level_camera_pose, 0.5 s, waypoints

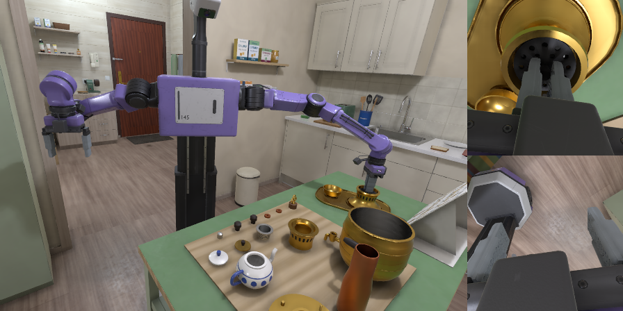R -517 293 756, 0 100 0, -98 0 -19, 94. L 653 482 1009, 0 100 -1, -13 -1 -99, 13. Base. Camera 578, 2 34 94, 100 -6 0
R371573439500600500402500481094 L663620502500600499487499401013 B500500500

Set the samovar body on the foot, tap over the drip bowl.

L663617502500600499487499401026
